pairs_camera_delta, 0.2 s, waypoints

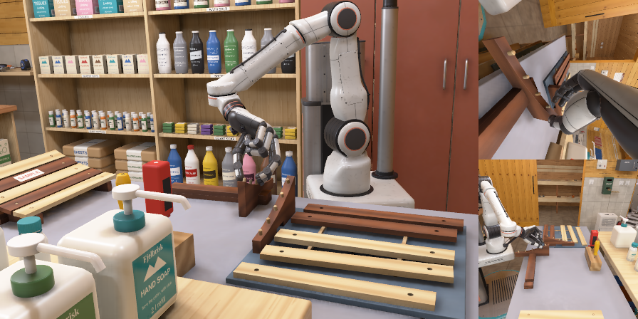R 30 41 1327, -20 85 -48, 95 4 -32, 33, tips 21 39 177, 33 93 178, 8 94 178, -14 57 94, -31 55 85. Base. Camera 483, -4 -96 -26

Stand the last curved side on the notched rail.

position x=+6 y=-39 z=-28 rotation rx=+7.3 ry=+0.6 rz=-2.5 grip=+1 thumb thumb_x=+0 thumb_y=+0 thumb_z=+0 index index_x=+0 index_y=+0 index_z=+0 middle middle_x=+0 middle_y=+0 middle_z=+0 ring ring_x=+0 ring_y=+0 ring_z=-1 little little_x=+0 little_y=+1 little_z=+0 | base forward=+0 left=+0 turn_left=+0.0
